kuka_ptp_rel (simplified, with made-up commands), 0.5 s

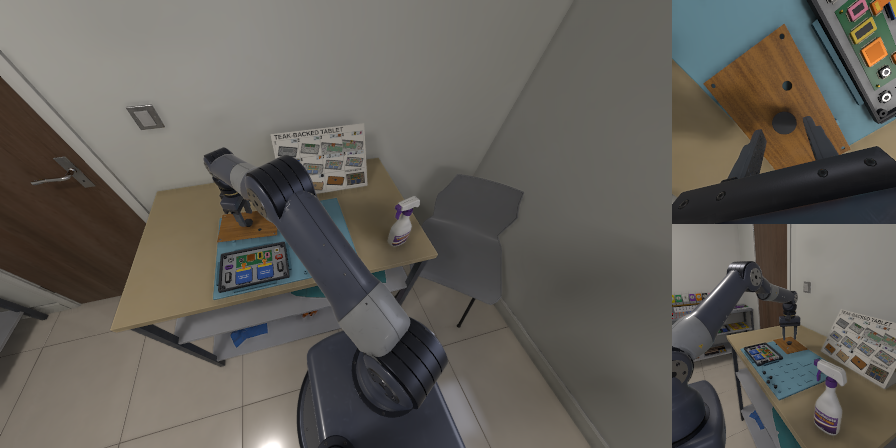R joints -29 64 41 0 76 140, 611 309 61, 0 0 -100, -94 35 0, 50. Torso joints 429. Base. Camera 16 136 675, 61 -16 -77, -25 -97 0

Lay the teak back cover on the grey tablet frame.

PTP_REL {A1 -0.01, A2 1.21, A3 0.93, A4 0.00, A5 -2.14, A6 0.01}
